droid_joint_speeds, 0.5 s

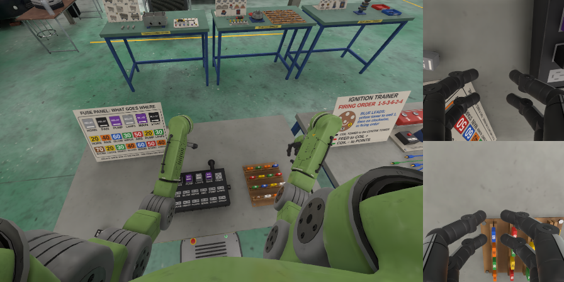R joints 39 -6 53 65 123 144 -96, 416 -464 119, 0 0 -100, -100 0 0, 18, tips 19 -17 146, 18 17 147, -18 17 146, -18 -17 147. L joints -18 8 22 82 101 150 119, 509 128 98, 4 27 -96, -98 20 1, 40, tips 18 28 147, 18 -28 146, -18 -27 146, -18 27 146. Torso joints 818. Base. Head -7 56. Camera 106 -10 802, 55 -7 -83, -12 -99 0

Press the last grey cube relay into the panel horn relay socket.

[0.00, 0.00, 0.00, 0.00, 0.00, 0.00, 0.00, 0.86, 0.000, 0.000, 0.000, 0.000, 0.000, 0.000, 0.000, 0.000, 0.000, 0.000, 0.000, 0.000, -0.15, 0.71, -0.52, -0.69, 0.19, -1.05, 0.52, 0.68, 0.000, 0.000, 0.000, 0.000, 0.000, 0.000, 0.000, -0.001, 0.002, 0.000, 0.001, 0.002, 0.000, 0.000, 0.000, 0.000, 0.00, 0.00]
